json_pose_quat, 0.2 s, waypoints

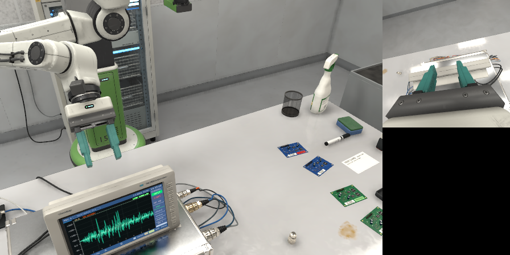R 790 -163 392, 73 -2 -68, -3 -100 0, 50. Camera 1346 -244 844, -72 38 -58, 46 89 0
{"arm": {"position": [0.790, -0.163, 0.392], "rotation": [0.007, 0.917, -0.014, 0.400], "gripper": 0.050}}

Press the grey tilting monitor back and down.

{"arm": {"position": [0.796, -0.163, 0.386], "rotation": [0.007, 0.917, -0.014, 0.399]}}
